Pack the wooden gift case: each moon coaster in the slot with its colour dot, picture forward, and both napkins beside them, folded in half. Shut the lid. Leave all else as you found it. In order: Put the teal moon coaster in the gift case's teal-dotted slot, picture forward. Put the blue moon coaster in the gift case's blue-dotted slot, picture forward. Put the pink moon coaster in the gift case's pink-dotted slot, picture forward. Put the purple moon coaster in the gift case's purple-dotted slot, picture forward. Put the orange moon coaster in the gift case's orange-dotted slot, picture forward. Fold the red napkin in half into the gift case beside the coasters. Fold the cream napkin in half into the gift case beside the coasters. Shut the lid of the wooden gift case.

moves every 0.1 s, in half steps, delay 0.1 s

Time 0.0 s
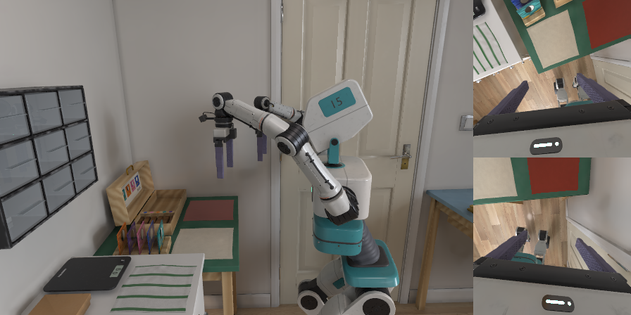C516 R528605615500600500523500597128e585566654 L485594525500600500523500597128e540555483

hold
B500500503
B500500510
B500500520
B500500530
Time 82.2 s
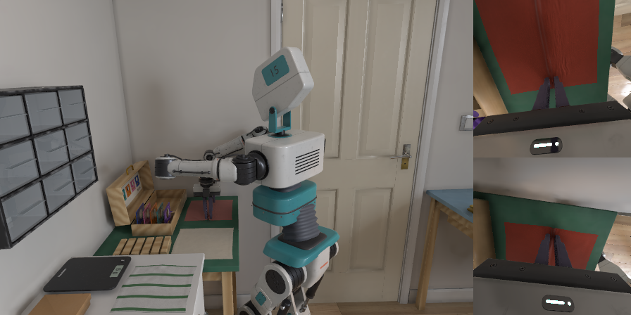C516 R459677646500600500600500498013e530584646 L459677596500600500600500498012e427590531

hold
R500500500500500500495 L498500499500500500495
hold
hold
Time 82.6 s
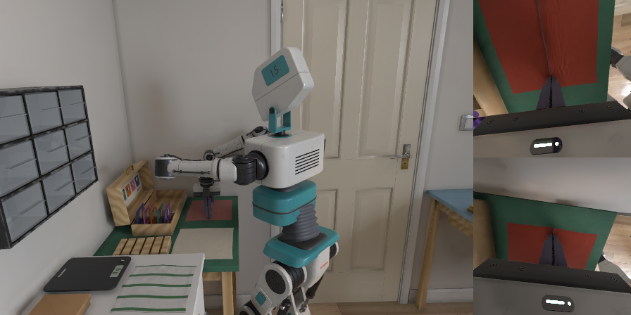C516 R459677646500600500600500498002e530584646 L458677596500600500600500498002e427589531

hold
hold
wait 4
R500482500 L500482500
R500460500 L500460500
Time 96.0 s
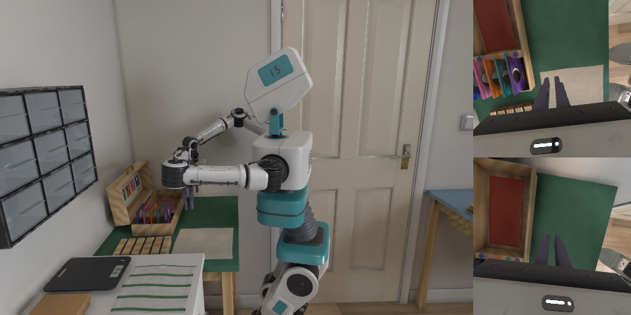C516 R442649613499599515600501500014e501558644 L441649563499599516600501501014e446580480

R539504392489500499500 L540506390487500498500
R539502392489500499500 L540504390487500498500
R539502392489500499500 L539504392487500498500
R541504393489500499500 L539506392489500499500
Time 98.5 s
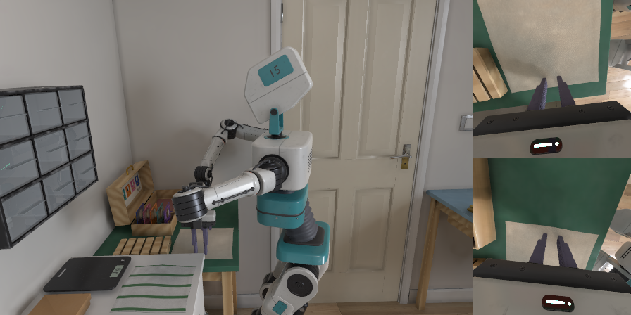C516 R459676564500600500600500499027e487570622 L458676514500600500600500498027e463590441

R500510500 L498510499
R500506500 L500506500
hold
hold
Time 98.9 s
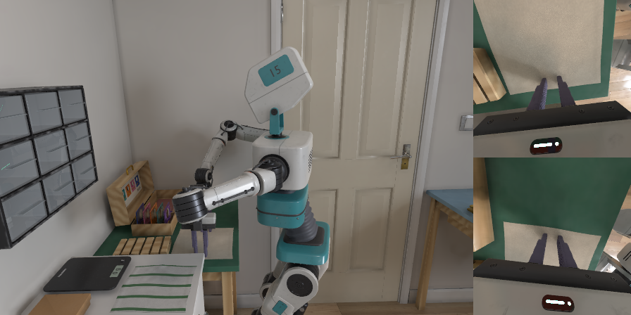C516 R458677564500600500600500499027e487571622 L458677514500600500600500498027e463591442

R500506500500500500490 L500506500500500500490
R500506500500500500490 L500506500500500500490
R500506500500500500490 L500506500500500500490
R500506500500500500490 L498506499500500500495
hold
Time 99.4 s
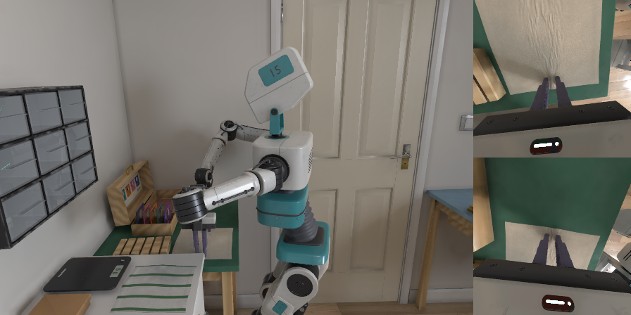C516 R458677564500600500600500499018e487571621 L458677514500600500600500498018e463591442

hold
R500506500500500500495
hold
hold
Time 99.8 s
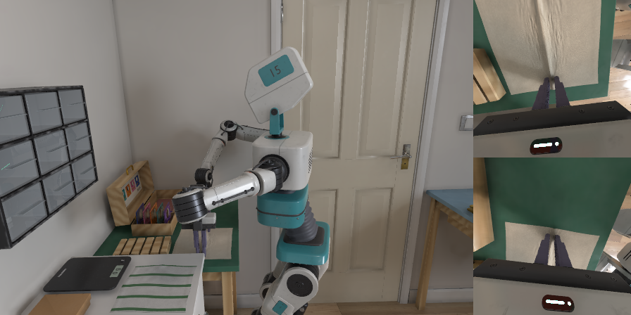C516 R459677564500600500600500499013e487571621 L458677514500600500600500498013e463591442

hold
R499502502500500500493 L498502499500498500493
R499500502500500500493 L498500499500498500493
R499500502500500500495 L498500499500500500495
L498498499
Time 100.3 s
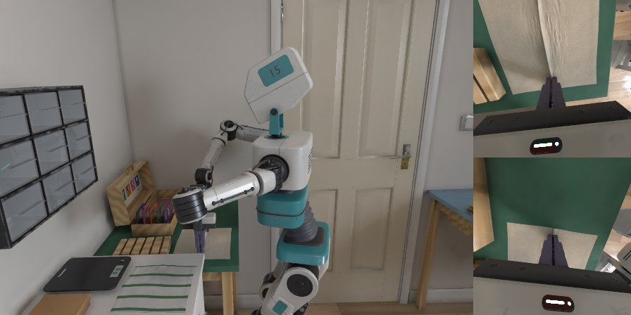C516 R458677564500600500600500499003e487571621 L458677514500600500600500499003e463591442

R500498500
hold
hold
hold
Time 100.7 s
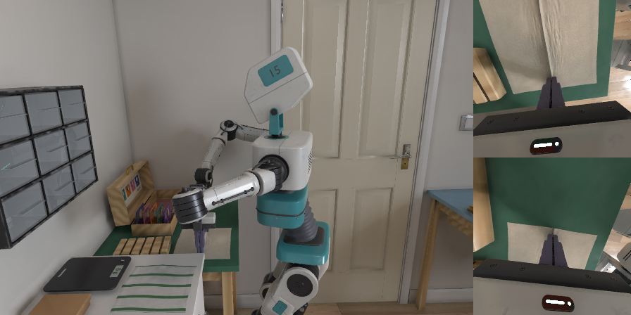C516 R458677564500600500600500499002e487570622 L458677514500600500600500498002e463591442

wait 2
R500478500 L500478500e500486500
R500456500 L500456500e502476496
R499440502 L500440500
R500434504 L501434503
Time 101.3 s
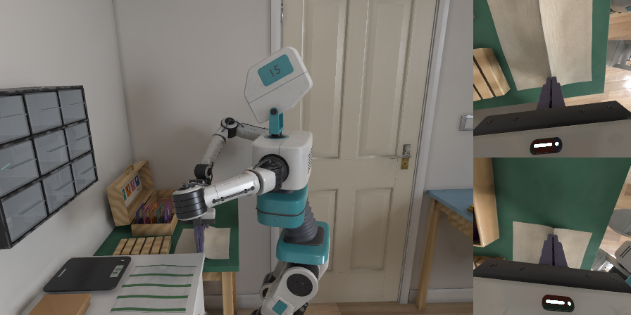C516 R458671564500600500600500499002e488567622 L458671514500600500600500499002e463588441

R497428510 L498430508
R495426515 L495426515
R490424524 L490424524
R486424531 L485424530
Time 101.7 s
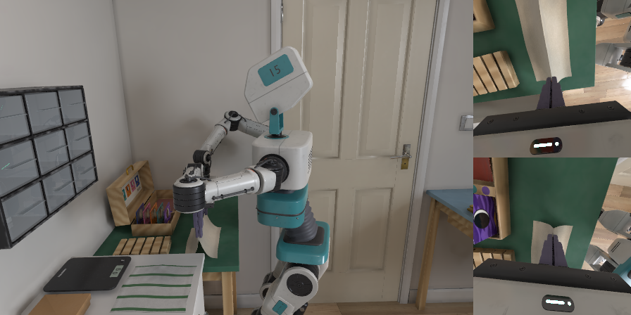C516 R458655567500600500600500499002e492560627 L457655517500600500600500498002e463583441

R481426542 L481428542e476462539
R477432553e528472530 L479434554e471458553
R474446568503500499500 L474444568
R471460579504500500500 L471458579502500501500
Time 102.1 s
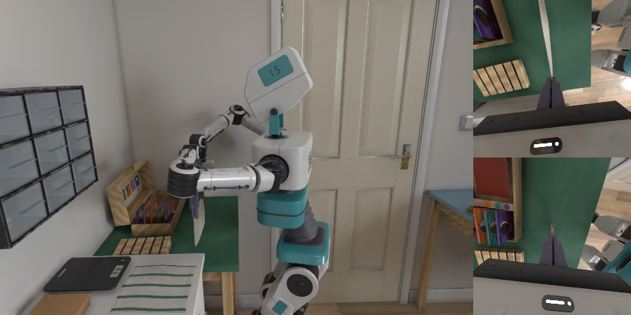C516 R453639577500600500600500499002e497553633 L452639527500600500600500498002e458575450

R466474588 L466474588
R464484594504500500500 L464486592504498502500
R464490596 L465492595
R463492595504498500500 L465492595504500500500e481490589
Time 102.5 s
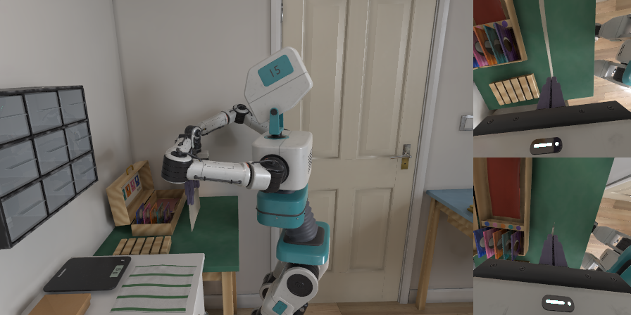C516 R446634596500600502600500499002e502553642 L445634546500600501600500499002e451570468

R464492596506498501500 L464490596504500500500e487492588
R465490595506500501500 L463492595e493494588
R464490594504500500500 L464492594504498502500
R464490594504500500500 L464492594
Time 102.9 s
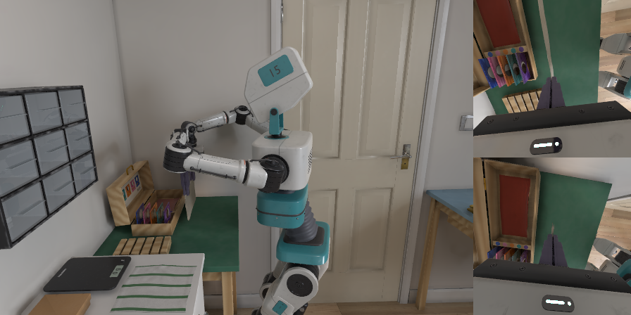C516 R438632617500600505600500499002e504556648 L438632567501600502600499499002e447569489

R459490594505500503500 L460492592504500505500
R455492589505498507500 L453494588503500508500
R443494577504498513500e492510498 L439496576503498515500
R427496564503500520500e488510492 L425498563503498524500
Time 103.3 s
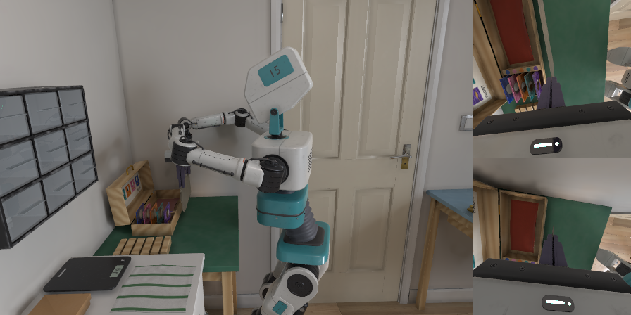C516 R429630637497600507600503500002e504560650 L429630587498600504600502500002e450569509

R414498546502500526500 L412500545504500531500
R408500532502498532500 L403500531502500537500
R406500522502498537500 L401500522501500538500e513498527
R406498517502498537500 L401500517501500541500e509498518
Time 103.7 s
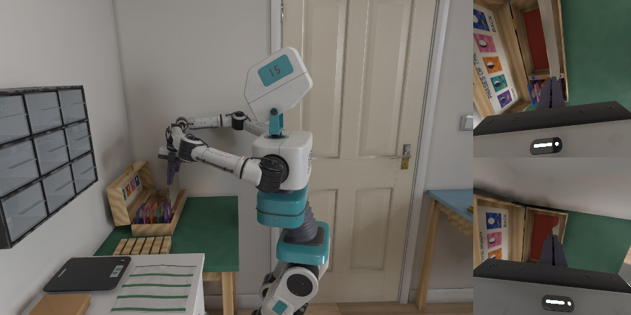C516 R411630646478597508597522501002e501563648 L411630596476597505597524501002e454570522

R406498517500498536500 L401498514501500541500e507504522
R405498515500498536500 L402500515501498538500
R411500515501500534500 L408502514502498537500
R421502514500500531500 L420504511501500534500
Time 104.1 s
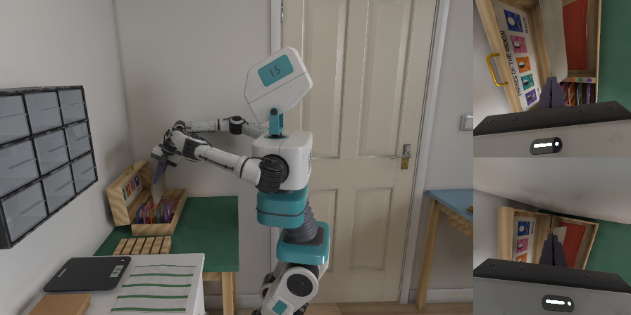C516 R391630650454588508589546502002e498569646 L391630600451587506587549502002e457571528

R447512507500498522500 L445512506501500525500
R474520502501500512500 L470520502500500513500
R490514502 L487516500
R496504498499500502500 L495506497
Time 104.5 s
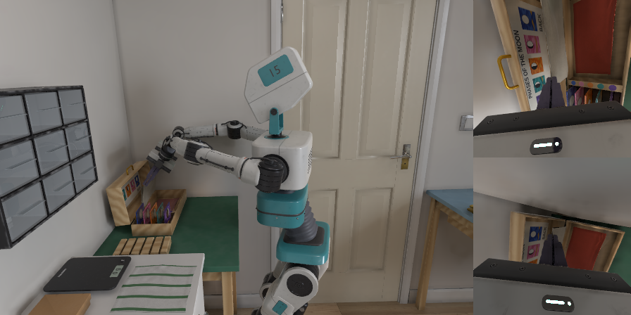C516 R382632652443582508582557503002e495575644 L382633602439579506579561502002e458575531

hold
hold
hold
hold
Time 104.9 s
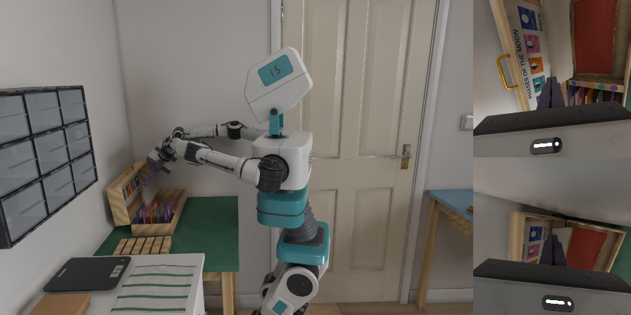C516 R381633652443582508582557503002e495575644 L381633602439579506579561502002e457576531

hold
hold
hold
hold
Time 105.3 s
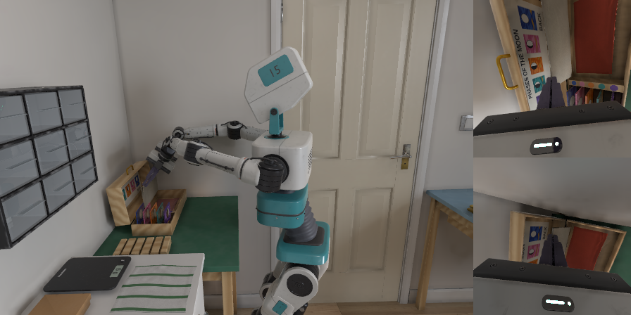C516 R381633652443582508582557503002e495575644 L381633602439579506579561502002e457576531

hold
hold
hold
hold
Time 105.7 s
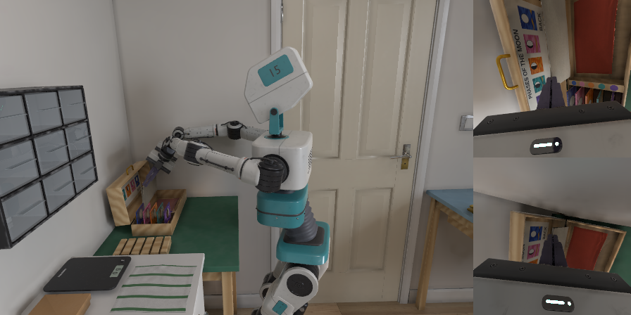C516 R381633652443582508582557503002e495575644 L381633602439579506579561502002e457576531

hold
R500520500 L500520500
R500540500 L500540500
R499552502 L500552500
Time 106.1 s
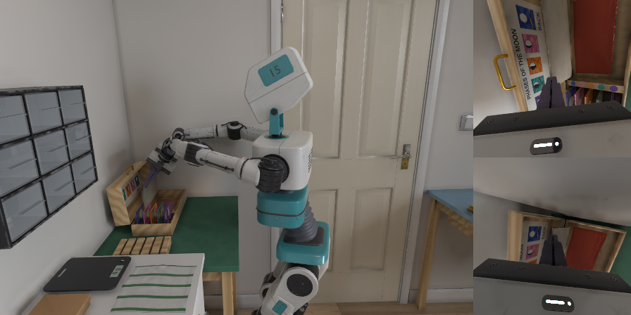C516 R382635652443582508582557503002e495576644 L381636602439579506579561502002e457577531

R501550503 L501550498502500501500
R509550500501500498500 L510550498501500498500e496514498
R520546501501500494500 L521546499501500494500
R533540501501500489500 L533538501499500488500
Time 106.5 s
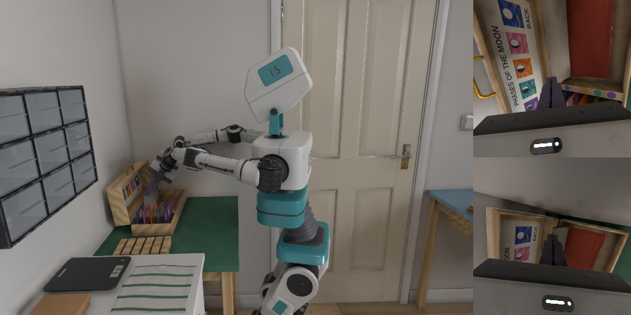C516 R383646652444582508583556503002e495580646 L383647602439579506579561502002e456581531

R542532501500500487500 L541532499499502484500
R544528502501502485500 L545530500500502482500
R545532500502502483500 L543532499500500482500
R542536501500502482500 L543536499500500482500
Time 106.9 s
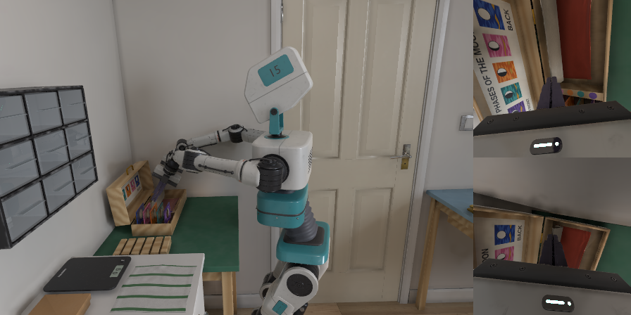C516 R391654652452587509588548503002e497580649 L391654602449586507586551502002e455583529

R542536501500500482500 L541536499500500482500
R538536499500500482500 L538538499498500481500
R536536500502502483500 L536536500498500481500
R531538500501502485500 L531538500499500484500
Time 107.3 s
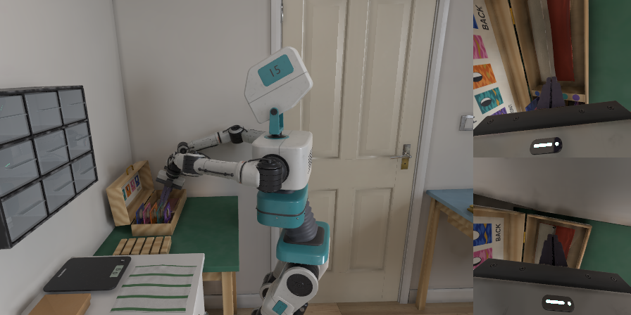C516 R400662652464593509593536502002e498582650 L400662602461592507592539501002e455586529

R529538501500500487500 L528536498501500485500
R524536501502500487500 L525536499500502487500
R522532500502502487500 L521532499499502488500
R520530501501502489500 L518530500499500488500
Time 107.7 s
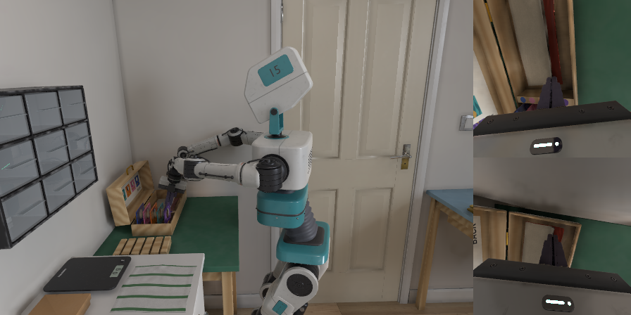C516 R406669652474596510596526502002e497585649 L406670602471595507596529501002e455591529

R515528501500500491500 L513526500501500489500
R507516499 L509516500
R503506499501500498500 L503506499
hold
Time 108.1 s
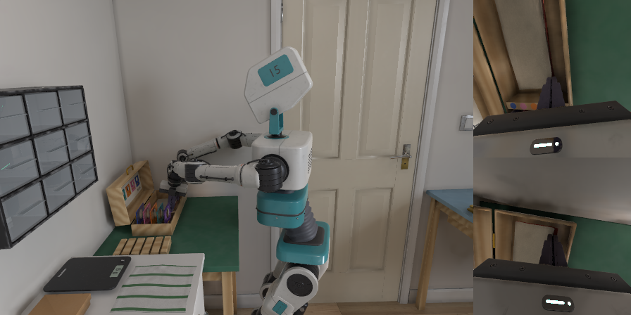C516 R409674652479597510598521501002e495588647 L409674602477597507597523501002e456595530

hold
R499500502500500500512 L500500500498500499512
hold
hold
hold
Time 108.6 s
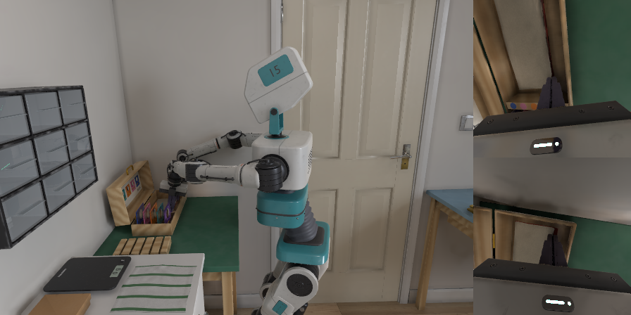C516 R409674652479597510598521501002e495588647 L409674602477597507597523500002e457595531

hold
hold
hold
hold
R501476498504500497500 L502476501505500498500e488480483
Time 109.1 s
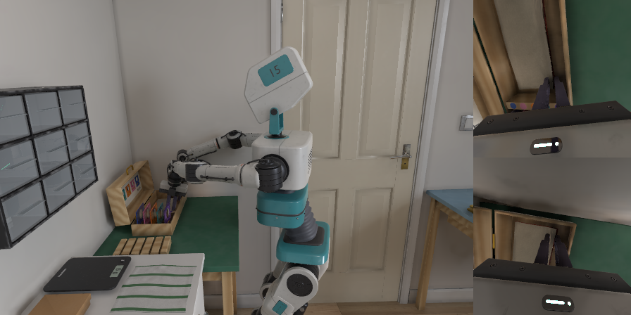C516 R409674652479597510598521501014e495588647 L409674602477597507597523500014e457595531

R503454499509502496500e495464488 L503452499511500497500e478464469
R503436499512502495500 L502434496513502493500
R505430498510502494500 L508430497514502489500
R504424493509502496500 L518426491514502489500
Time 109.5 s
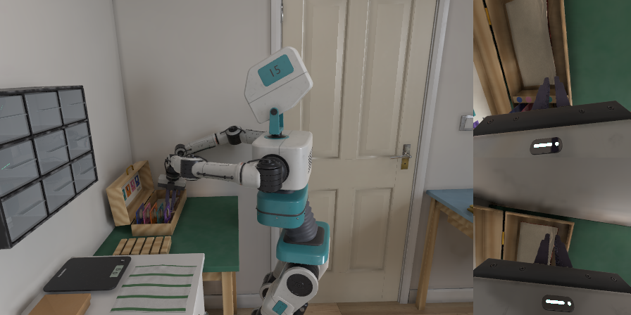C516 R409664652482597517598518502014e494582645 L409664602481597514598519501014e453589525

R497418485510500503500 L530424481514502487500
R485414468506500514500 L549428465509502487500
R475414456502500523500 L566440450504502484500e484462427
R468412448501498530500 L571448435499500484500
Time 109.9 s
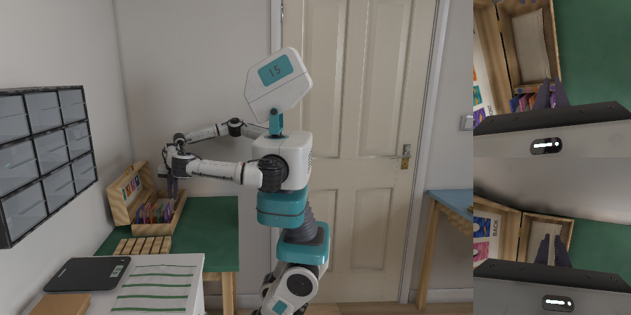C516 R407646647476595522597524502014e496571644 L418648596490597523599510501014e448582511

R466412444499498533500 L569454425496496487500
R465412442499498533500 L563460415493492487500
R465414442498498535500e517450493 L557464406492488489500
R458418438496496534500 L550468398488486492500
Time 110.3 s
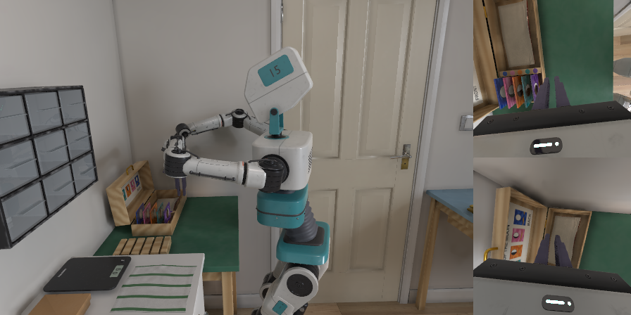C516 R400626635454586522588547503014e501560645 L432638579498598520600501505014e446575494

R452422435493496535500 L544470392488484494500e513472421
R445428432493496537500 L540474390487482495500e518474420
R440434429491496536500 L538476389487480495500e522480421
R433446432490496533500 L539474388487480495500e527486421
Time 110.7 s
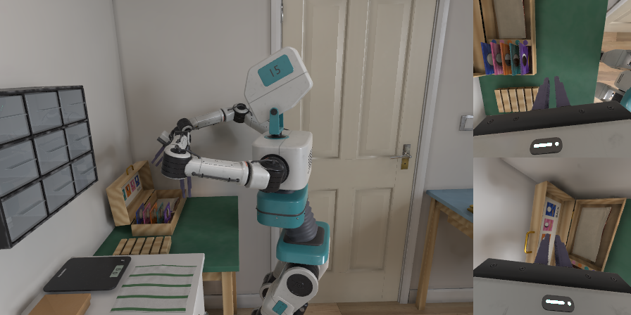C516 R389610621432571517573569503014e502552642 L441631556498599512598500518014e449570475

R429460441491496531500 L540474390487482495500e531486426
R432488461494496521500 L535478401486484497500
R441510483496498512500 L529480416487486498500
R453520499499498506500 L521486441492490498500
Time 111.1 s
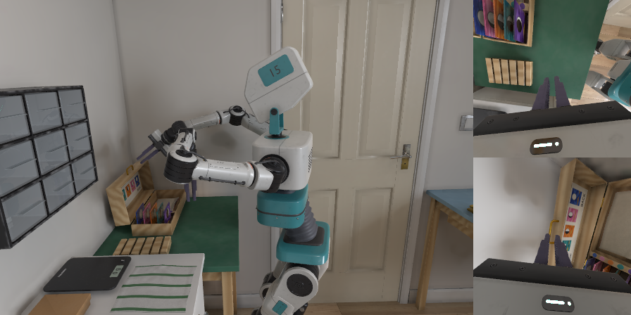C516 R374604610420558511559581500014e497554634 L449626534498600504595500530014e455567458

R471518503 L512492463495494497500
R487508503 L506498483
L502500496
R500500500
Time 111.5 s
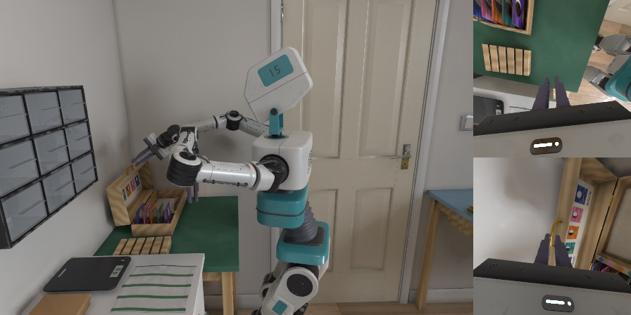C516 R369607610418557510557582500014e493560631 L452624527499600501594500534014e459567452

hold
hold
R487510504498502499510
R475518505
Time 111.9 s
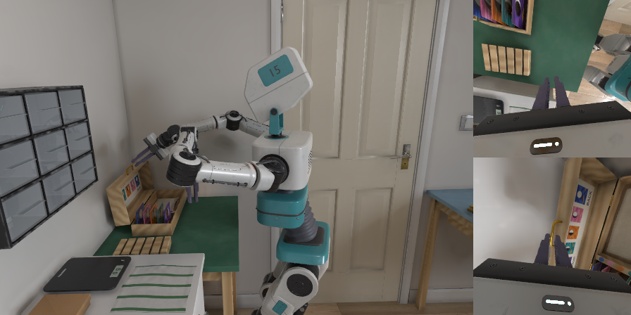C516 R369607610418557510557582500014e493560631 L452624527500600500594500534014e459567452

R469524504
R470522505
R473520504
R477516502
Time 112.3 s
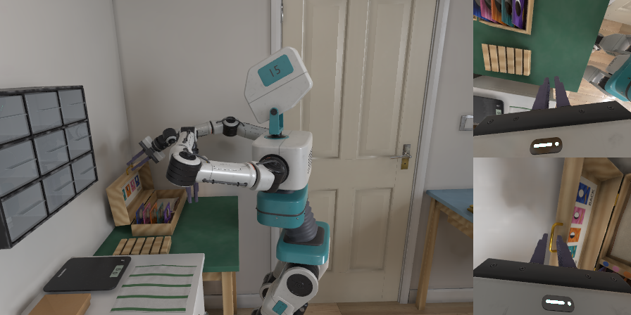C516 R362612611419558510558582499024e489567626 L452624527500600500594500534014e459567452

R486510502
hold
hold
R500498500500500500476
hold
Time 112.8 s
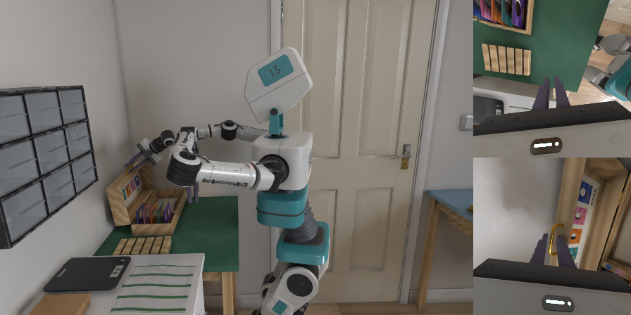C516 R360614612419557510558582499024e487571623 L452624527500600500594500534014e459567452

R500500500
hold
hold
hold
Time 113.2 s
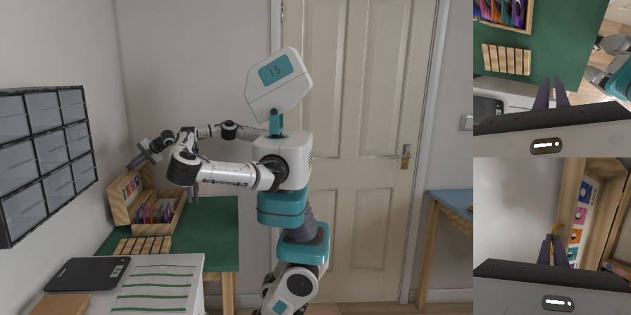C516 R360613612419557510558582499008e487571623 L452624527500600500594500534014e459567452

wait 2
R522496500501498494500
R549492500502498487500
R574494500502500483500
R585498501502500479500
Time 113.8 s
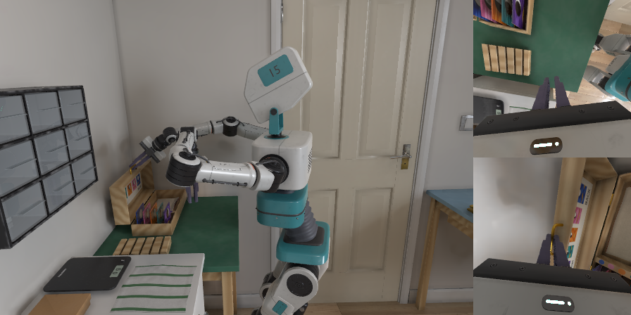C516 R366612612422562510562578499008e489567627 L452624527500600500594500534014e459567452

R588508500503498477500
R588516500501498476500
R588524500502500474500e528470528
R586530499502500474500e527474523
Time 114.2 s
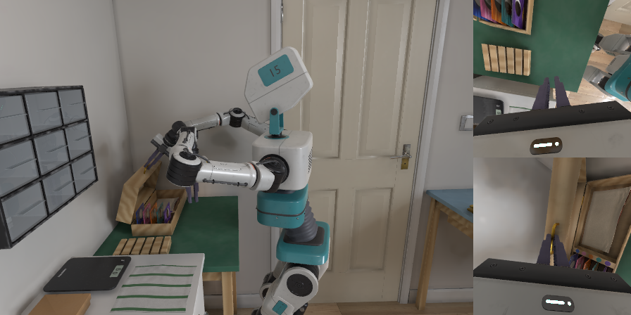C516 R386614611433573510574568499008e497557637 L452624527500600500594500534014e459567452

R583538500501500476500e522482523
R579544500501500476500
R574550500499500475500
R570556500498500477500
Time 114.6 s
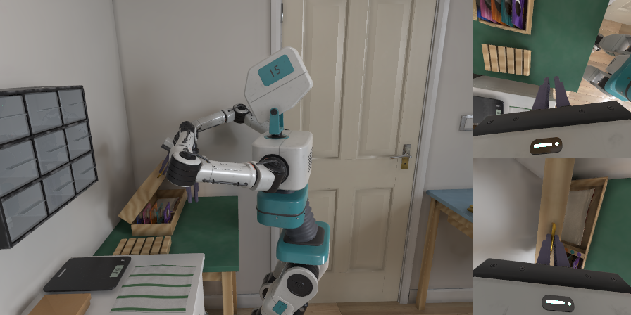C516 R403622611447584511584554500008e502553642 L452624527500600500594500534014e459567452

R565562500498500477500
R559566499498500477500
R552570499498502477500
R546574499500502478500
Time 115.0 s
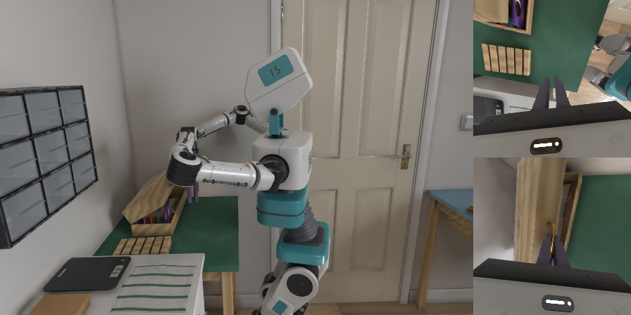C516 R417636611461592510592539501008e503555646 L452624527500600500594500534014e459567452

R537568498499502479500e485522495
R528558498497502483500
R519544498497502487500
R513536497498502490500
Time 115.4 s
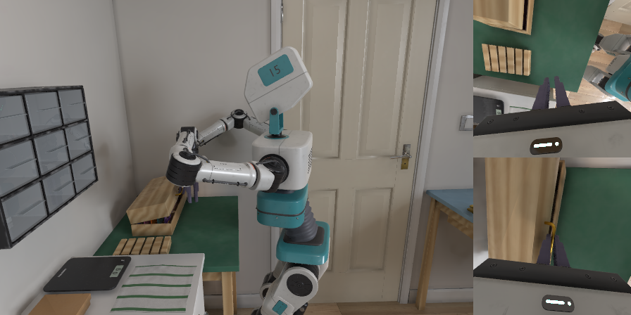C516 R425650611475596511597525501008e500560645 L452624527500600500594500534014e459567452

R507524499499502493500
R505518498498502495500
R503512499
R503508499499502497500
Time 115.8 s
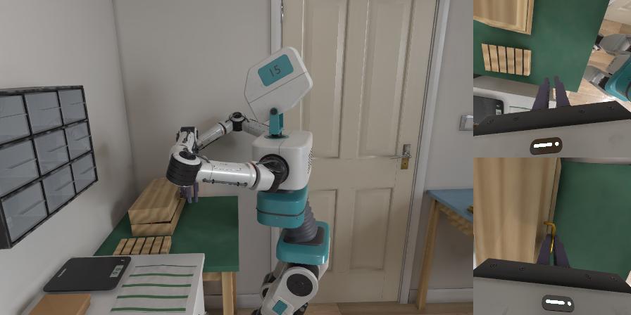C516 R426655611479597511598521501008e498564645 L452624527500600500594500534014e459567452

R501506498
R501506498
R501504498498502499500
R501504498499502497500
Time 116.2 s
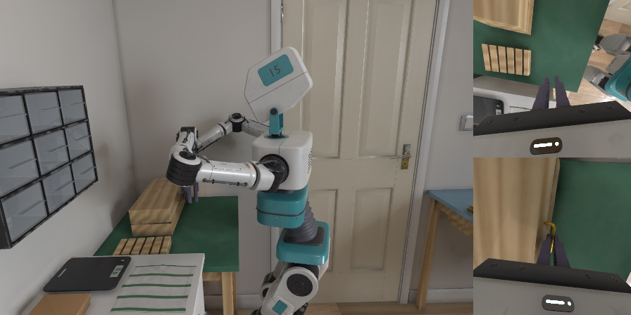C516 R427657611480597511598520501008e498565644 L452624527500600500594500534014e459567452

R501504498
R501506498
R501506498498502499500
R501504498
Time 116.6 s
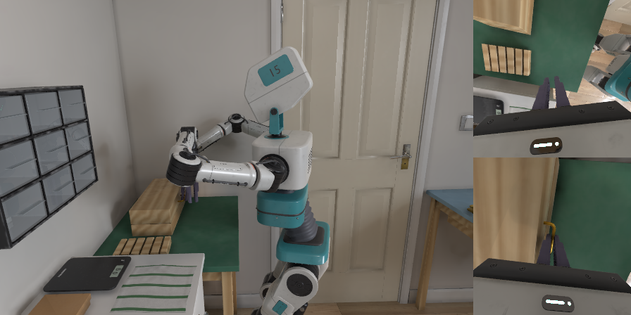C516 R427658611481598511598519501008e497565644 L452624527500600500594500534014e459567452

R501502498
R501500498498502499500
hold
hold
R501500498498502499512
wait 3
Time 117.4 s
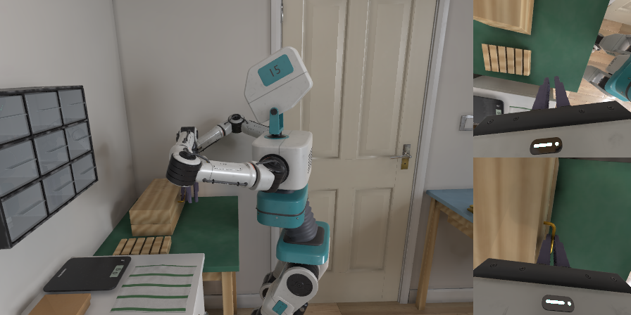C516 R427658611482598511598518501008e497566644 L452624527500600500594500534014e459567452

hold
hold
hold
hold
R503482499
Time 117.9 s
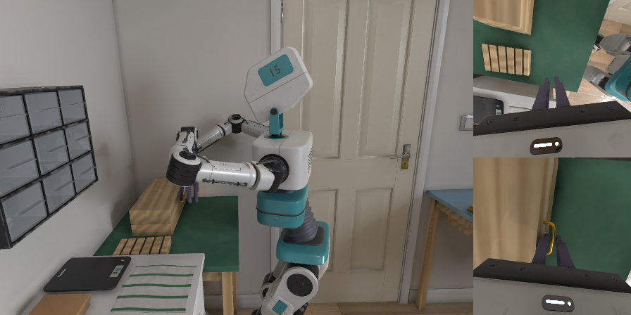C516 R427658611482598510598518500020e497566644 L452624527500600500594500534014e459567452

R506462496
R511446492
R513438491
R518430487
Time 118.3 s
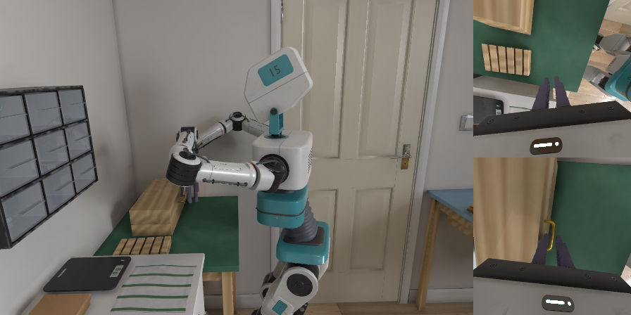C516 R428651610482598510598518500020e499562644 L452624527500600500594500534014e459567452

R521426486e520458497
R522426484e521458495
R522430484e518462496
R518444487e513472496
